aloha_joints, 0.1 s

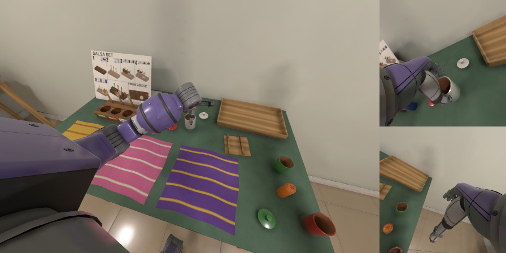R joints 84 75 -42 116 -109 83 -144, 477 -329 312, 0 0 -100, 100 0 0, 96, tips 15 -12 123, 21 106 124, 4 106 125, -13 107 122. L joints 54 36 -34 105 15 -95 64, 540 249 101, 0 0 -100, -84 -54 0, 48, tips 15 -12 124, 24 -75 126, 7 -77 125, -10 -42 57. Torso joints 472. Base. Head 28 48. Camera 136 37 539, 59 31 -74, 47 -88 0
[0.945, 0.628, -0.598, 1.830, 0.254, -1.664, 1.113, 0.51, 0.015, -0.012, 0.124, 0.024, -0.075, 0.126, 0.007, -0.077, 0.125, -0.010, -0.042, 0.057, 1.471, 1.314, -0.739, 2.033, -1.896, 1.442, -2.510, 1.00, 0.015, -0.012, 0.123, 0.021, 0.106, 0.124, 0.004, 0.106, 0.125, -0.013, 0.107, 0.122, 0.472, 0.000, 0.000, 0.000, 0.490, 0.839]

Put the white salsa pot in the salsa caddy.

[0.993, 0.647, -0.558, 1.881, 0.306, -1.752, 1.078, 0.35, 0.016, -0.033, 0.121, 0.023, -0.065, 0.124, 0.006, -0.066, 0.123, -0.010, -0.042, 0.057, 1.471, 1.315, -0.739, 2.033, -1.897, 1.442, -2.510, 1.00, 0.015, -0.012, 0.123, 0.021, 0.106, 0.124, 0.004, 0.106, 0.125, -0.013, 0.107, 0.122, 0.472, 0.000, 0.000, 0.000, 0.491, 0.838]
